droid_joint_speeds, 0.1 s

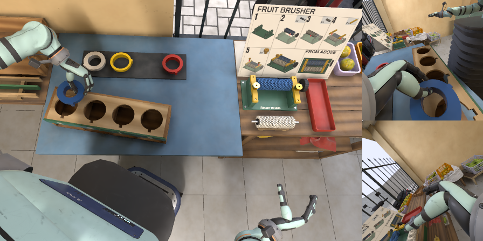R joints -35 34 2 133 118 45 -19, 337 -415 253, 98 19 -6, 19 -98 -5, 81, tips 13 -10 103, 18 89 104, 3 89 105. L joints 14 69 -25 94 143 -93 -14, 320 329 158, -53 -23 -82, -48 87 6, 15, tips 12 -21 104, 18 -49 105, 3 -49 105. Torso joints 320. Base. Camera 162 -100 896, 30 10 -95, 48 -88 6

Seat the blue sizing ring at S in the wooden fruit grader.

[0.00, 0.00, 0.00, 0.00, 0.00, 0.00, 0.00, 0.00, 0.000, 0.000, 0.000, 0.000, 0.000, 0.000, 0.000, 0.000, 0.000, -0.03, 0.09, -0.13, 0.17, 0.13, -0.44, -0.28, 0.99, 0.000, 0.000, 0.000, 0.000, 0.000, 0.000, 0.000, 0.000, 0.000, 0.000, 0.000, 0.000, 0.00]
